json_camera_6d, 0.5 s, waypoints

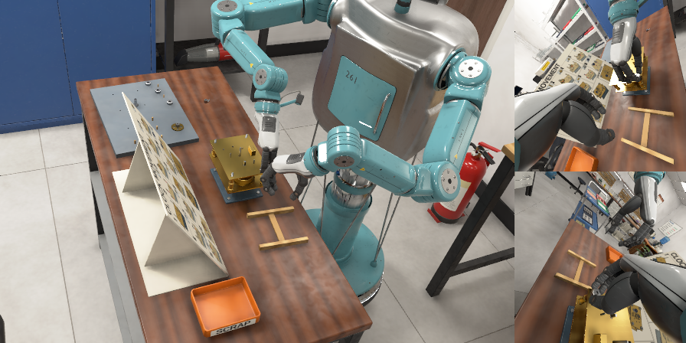R 24 -18 1378, -12 75 65, -2 65 -76, 10, tips 15 34 124, 23 59 126, 6 60 125. L 62 47 1229, -12 72 68, 92 35 -21, 33, tips 16 -23 124, 21 -71 126, 4 -71 126. Base. Camera 1892, 12 -72 -68
{"right": {"position": [0.024, -0.018, 1.378], "rotation": [0.993, 0.100, 0.065, -0.016, 0.650, -0.759], "gripper": 0.010, "thumb": [0.015, 0.034, 0.124], "index": [0.023, 0.059, 0.126], "middle": [0.006, 0.060, 0.125]}, "left": {"position": [0.062, 0.047, 1.229], "rotation": [0.385, -0.601, 0.701, 0.915, 0.346, -0.206], "gripper": 0.033, "thumb": [0.016, -0.023, 0.124], "index": [0.021, -0.071, 0.126], "middle": [0.004, -0.071, 0.126]}, "base": [0.000, 0.000, 0.000]}

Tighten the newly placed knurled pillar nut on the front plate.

{"right": {"position": [0.024, -0.018, 1.377], "rotation": [0.561, 0.616, -0.553, -0.812, 0.277, -0.514], "gripper": 0.000, "thumb": [0.017, 0.050, 0.118], "index": [0.022, 0.050, 0.122], "middle": [0.006, 0.053, 0.121]}, "left": {"position": [0.062, 0.046, 1.229], "rotation": [0.378, -0.600, 0.705, 0.918, 0.342, -0.201], "gripper": 0.035, "thumb": [0.015, -0.022, 0.125], "index": [0.021, -0.071, 0.126], "middle": [0.004, -0.071, 0.126]}, "base": [0.000, -0.001, -0.001]}
